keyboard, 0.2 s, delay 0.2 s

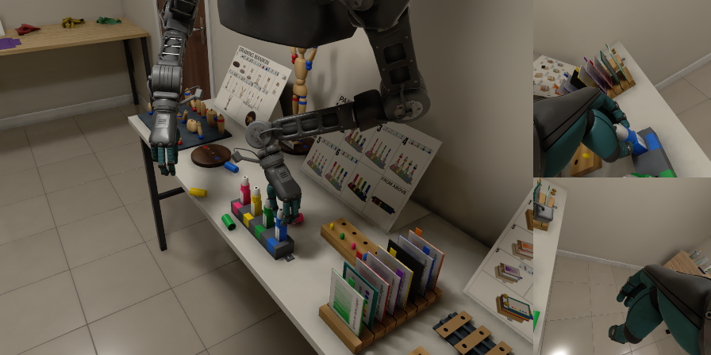R -243 563 924, 0 100 0, -5 0 -100, 40, tips 15 19 125, 23 74 125, 6 75 125, -10 40 66. L 44 671 845, 0 100 0, -62 0 79, 19, tips 16 -29 124, 24 -64 125, 6 -63 125, -10 -41 64. Base. Camera 1585, 1 54 84, 100 -1 0

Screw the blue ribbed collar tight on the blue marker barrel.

L> f1 e23 x15
